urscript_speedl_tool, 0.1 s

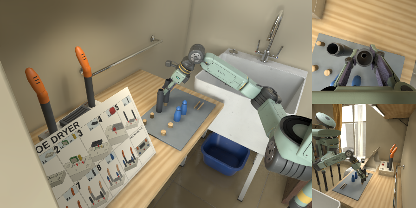R 90 607 916, -45 88 16, 32 -1 95, 30. Base. Camera 1514, 4 61 79, 100 -6 0

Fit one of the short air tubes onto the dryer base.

speedl(in_tool([0.186, -0.030, -0.131, 0.20, 0.10, -0.40]), a=5)
rq_move(254)
set_base([0.000, 0.000, 0.00])
